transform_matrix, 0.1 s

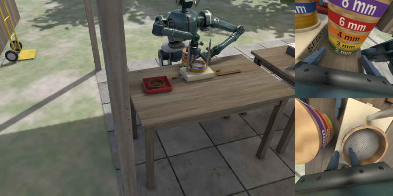R 377 -49 113, 0 -1 -100, 87 50 -1, 30. L 258 55 24, 0 -90 -43, -100 -1 0, 110. Base. Camera 1970 -870 1014, -78 21 -59, 27 96 -2
right matrix: -0.498 0.867 -0.005 0.377 0.867 0.498 -0.009 -0.049 -0.005 -0.008 -1.000 0.113; gripper: 0.030
left matrix: 0.006 -1.000 0.004 0.258 -0.430 -0.006 -0.903 0.055 0.903 0.004 -0.430 0.024; gripper: 0.110
base: 0.000 0.000 0.000

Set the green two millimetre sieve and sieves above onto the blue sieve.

right matrix: -0.499 0.867 -0.005 0.377 0.867 0.499 -0.009 -0.049 -0.006 -0.009 -1.000 0.115
left matrix: 0.006 -1.000 0.004 0.258 -0.430 -0.007 -0.903 0.055 0.903 0.004 -0.430 0.024
